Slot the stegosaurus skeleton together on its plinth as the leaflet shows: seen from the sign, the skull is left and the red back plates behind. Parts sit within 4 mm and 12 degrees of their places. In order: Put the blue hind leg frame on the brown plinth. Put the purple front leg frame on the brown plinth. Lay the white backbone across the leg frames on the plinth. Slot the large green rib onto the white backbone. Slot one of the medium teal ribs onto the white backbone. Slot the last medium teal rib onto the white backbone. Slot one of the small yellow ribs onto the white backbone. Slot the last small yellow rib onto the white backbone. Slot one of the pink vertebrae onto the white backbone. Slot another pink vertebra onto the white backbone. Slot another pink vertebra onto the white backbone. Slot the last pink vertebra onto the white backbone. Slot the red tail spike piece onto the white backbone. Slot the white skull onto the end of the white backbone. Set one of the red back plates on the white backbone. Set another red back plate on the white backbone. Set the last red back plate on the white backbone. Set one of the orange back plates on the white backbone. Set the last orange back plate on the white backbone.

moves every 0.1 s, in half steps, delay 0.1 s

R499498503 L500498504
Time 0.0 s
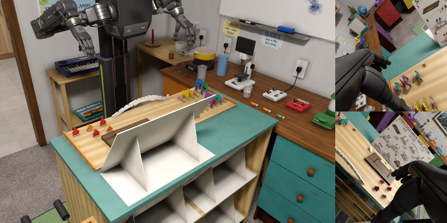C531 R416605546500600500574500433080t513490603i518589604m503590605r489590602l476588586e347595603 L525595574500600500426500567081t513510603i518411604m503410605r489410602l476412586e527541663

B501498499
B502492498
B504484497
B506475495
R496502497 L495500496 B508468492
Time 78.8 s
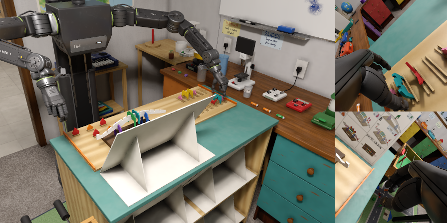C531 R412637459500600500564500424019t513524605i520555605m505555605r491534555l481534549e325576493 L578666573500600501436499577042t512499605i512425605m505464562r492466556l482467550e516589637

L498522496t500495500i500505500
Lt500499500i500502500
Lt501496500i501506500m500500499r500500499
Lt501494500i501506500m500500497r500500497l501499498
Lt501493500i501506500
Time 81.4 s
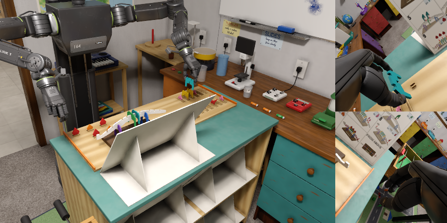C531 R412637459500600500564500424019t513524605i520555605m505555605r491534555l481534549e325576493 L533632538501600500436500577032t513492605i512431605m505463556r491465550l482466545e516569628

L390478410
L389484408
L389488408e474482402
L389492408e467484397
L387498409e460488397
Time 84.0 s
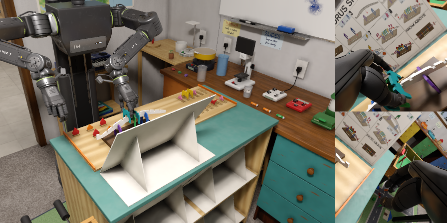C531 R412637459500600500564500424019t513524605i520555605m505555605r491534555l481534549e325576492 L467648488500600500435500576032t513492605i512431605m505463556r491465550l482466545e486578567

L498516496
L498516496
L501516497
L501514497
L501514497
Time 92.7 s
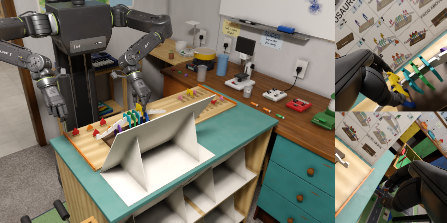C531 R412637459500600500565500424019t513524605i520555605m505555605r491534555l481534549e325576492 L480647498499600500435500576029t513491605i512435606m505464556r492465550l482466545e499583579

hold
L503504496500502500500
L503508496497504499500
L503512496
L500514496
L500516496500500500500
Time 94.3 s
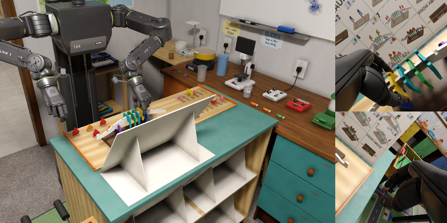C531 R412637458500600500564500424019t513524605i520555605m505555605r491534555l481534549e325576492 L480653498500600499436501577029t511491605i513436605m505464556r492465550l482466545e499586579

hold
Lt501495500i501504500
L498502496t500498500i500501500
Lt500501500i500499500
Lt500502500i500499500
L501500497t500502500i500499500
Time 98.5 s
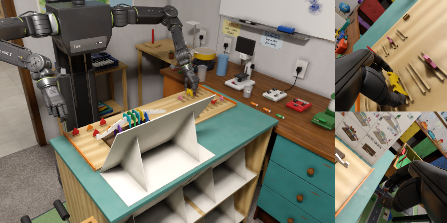C531 R412637458500600500564500424019t513524605i520555605m505555605r491534555l481534549e325576493 L541671588500600501436499576029t513490604i513433605m505464562r492466555l482467550e508587665

Li500504500
Lt501497500i501507500m500500498r500500498l500500498
Lm500500497
Lt500494499i500507499r500500497
L499500498t500493499i500506499m500500497l501500498
L499496498t500492499r500500498
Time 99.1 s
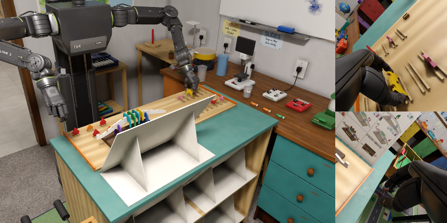C531 R412637459500600500564500424019t513524605i520555605m505555605r491534555l481534549e325576492 L541671588500600501436499576028t513490604i513435605m505464559r492466553l482467548e508587665

L497486495t500493500m500500498r500500498l500500498
L490466482
L478446468
L459434440m500499499r500499499l500499499
L441432416
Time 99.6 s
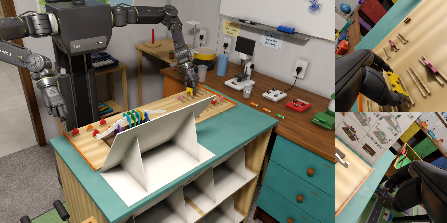C531 R412637459500600500564500424019t513524605i520555605m505555605r491534555l481534549e325576492 L540667587500600501435499576028t513490605i512435605m505464557r492466550l482467546e507586666

L426438397
L421444388
L418450385
L417454384e535484406
L414456383e531482394
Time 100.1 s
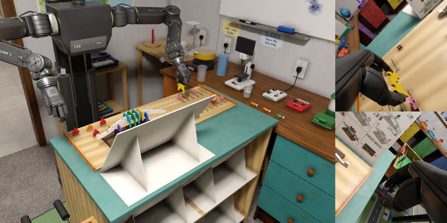C531 R412637458500600500564500424019t513524605i520555605m505555605r491534555l481534549e325576492 L526654568500600501435499576029t513490605i512435605m505463556r492465550l482466545e512584655

L416458382e526480388
L416460382e518482379
L415462380e510482376
L413462381e500474370
L413464381e490474369
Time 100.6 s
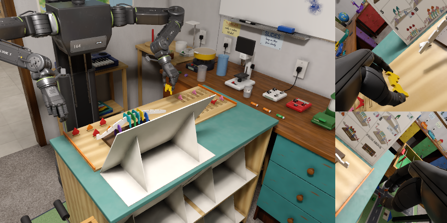C531 R412637458500600500564500424019t513524605i520555605m505555605r491534555l481534549e325576492 L507645542500600501435499576029t513490605i512435605m505463556r492465550l482466545e517580624

L413466381497500499500e480474370
L415468380
L414472378e460478372
L412474379e447466372
L412480379500500500500e433460372
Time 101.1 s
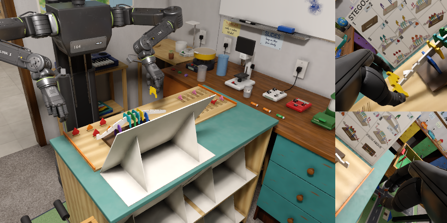C531 R412637458500600500564500424019t513524605i520555605m505555605r491534555l481534549e325576492 L489638519500600500435500576029t513490605i512435605m505463556r492465550l482466545e510574596

L412486379e425474379
L413494377e421494388
L414506378e415514394
L421532388e414530403
L432558403
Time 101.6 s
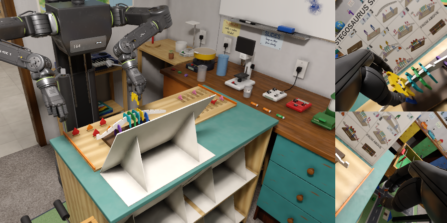C531 R412637458500600500564500424019t513524605i520555605m505555605r491534555l481534549e325576492 L471636495500600501435499576029t513490605i512435605m505463556r492465550l482466545e492573572

L451572431
L470574457
L489556479
hold
hold
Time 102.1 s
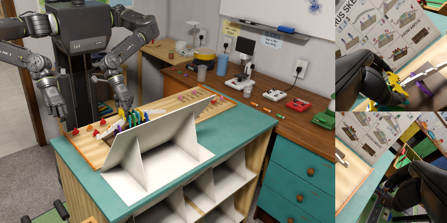C531 R412637458500600500564500424019t513524605i520555605m505555605r491534555l481534549e325576492 L463647484500600501435499576029t513490605i512435605m505463556r492465550l482466545e483581565

hold
hold
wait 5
L500504496
L502506495
L502510495501500502500
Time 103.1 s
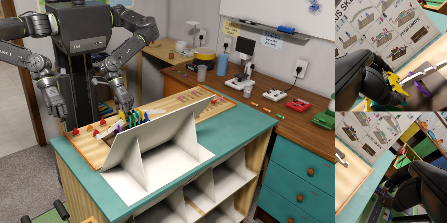C531 R412637458500600500564500424019t513524605i520555605m505555605r491534555l481534549e325576492 L463648484500600500435500576029t513490605i512435605m505463556r492465550l482466545e483582564

L500514496
L500516496
L500516496
L500516496
L498516496
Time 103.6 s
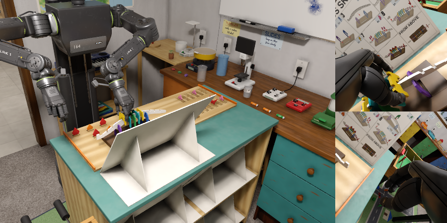C531 R412637458500600500564500424019t513524605i520555605m505555605r491534555l481534549e325576492 L463650484499600500435499576029t513490605i512435605m505463556r492465550l482466545e483584564

L499514498
L501514497
L501514497
L500514496
L500512496
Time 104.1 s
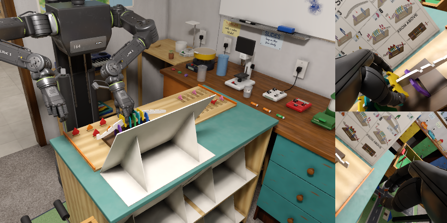C531 R412637458500600500564500424019t513524605i520555605m505555605r491534555l481534549e325576492 L463653484499600500435499576029t513490605i512435605m505463556r492465550l482466545e483586564

Lt499493499
hold
hold
Lt500495500i501505500
L499500498t500498500i500502500
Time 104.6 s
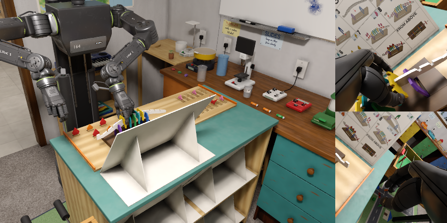C531 R412637458500600500564500424019t513524605i520555605m505555605r491534555l481534549e325576492 L463654484499600500435499576029t512490604i512435605m505463556r492465550l482466545e482586564

Lt501500500i500499500
Lt501501500i500499500
L500502496t500502500i500498500
L500498496t500503500i500498500
L502476499t500506500i500494500m500500501r500500501l500500501
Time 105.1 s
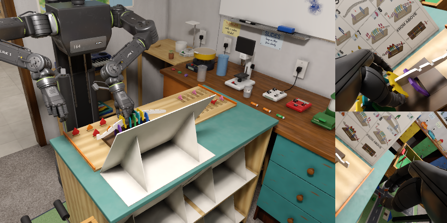C531 R412637458500600500564500424019t513524605i520555605m505555605r491534555l481534549e325576492 L463654484499600500435499576031t512492604i512433605m505463556r492465550l482466545e482586564

Re502500499 L507452510i500492500m500501503r500500502e522460515
L526442536m500500504l500500501e546446534
L548448567m500500504r500500502l500500501
L565468595m500500503l500500501
L577486613r500500502l500500501
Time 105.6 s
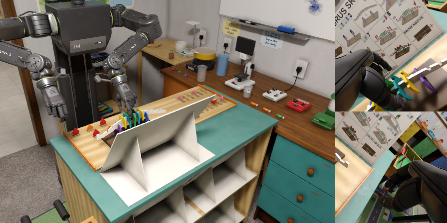C531 R411637458500600500564500424019t513524605i520555605m505555605r491534555l481534549e325577492 L468645490500600500435500576041t512498604i512424605m505463560r492466552l481466547e492578572

L584502621m500500501l500500501e591474614
L584514625m500500501r500501503l501501503
L584520625
L582524626
L584526625e556500638
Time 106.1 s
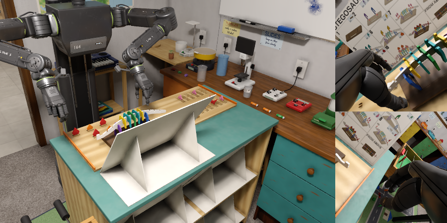C531 R412637458500600500565500424019t513524605i520555605m505555605r491534555l481534549e324577493 L485645515500600499435500576041t512498604i512424605m505463562r492466556l482467550e509576595

Re502492499 L584528625502500499500e547502641
L583530624
L581532624
L581536624
L580536623
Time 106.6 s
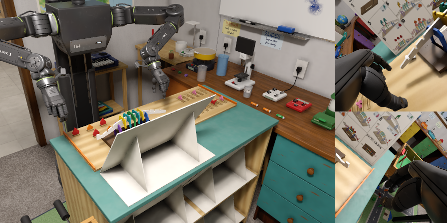C531 R412637459500600500565500424019t513524605i520555605m505555605r491534555l481534549e325576492 L503651540500600499435500576041t512498604i512424605m505463562r492467556l482467550e517578623

L582536622
L582538622
L581542620502502499500e464536647
L576546616
L564548597
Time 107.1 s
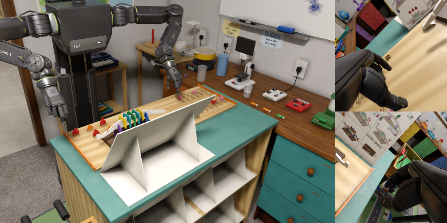C531 R412637459500600500565500424019t513524605i520555605m505555605r491534555l481534549e324577493 L519658565500600500436500577041t512498604i512424605m505463562r492467556l482467550e513584652

L550546571
L529534541
L515520519
hold
hold
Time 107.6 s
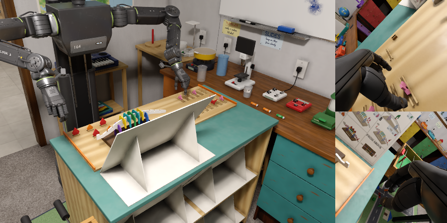C531 R412637458500600500564500424019t513524605i520555605m505555605r491534555l481534549e324577493 L528665577500600500436500577041t512498604i512424605m505463562r492467556l482467550e510586660

hold
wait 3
L497500495
hold
hold
hold
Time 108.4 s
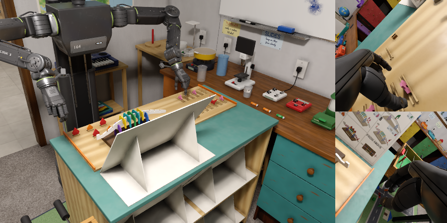C531 R412637459500600500564500424019t513524605i520555605m505555605r491534555l481534549e325577493 L528665577500600500436500577041t512498604i512424605m505463562r492467556l482467550e510586660

hold
L501508497500498500500t500495500i500505500
L501514497
L501518497i500505500
L501518497t500496500i500505500
L501516497i500505500
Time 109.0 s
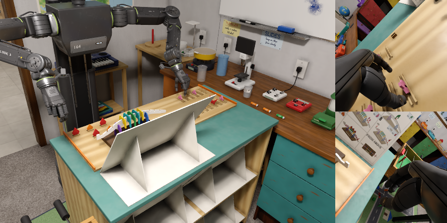C531 R412637458500600500564500424019t513524605i520555605m505555605r491534555l481534549e325577493 L528667577500600500436500576033t512493604i512430605m505463562r492467556l482467550e511586659

L499516498t500497500i500505500
L499514498t500496500i500505500
L499512498t500496500i500505500
L500510496t500496500i500505500
L500510496t500496500i500505500
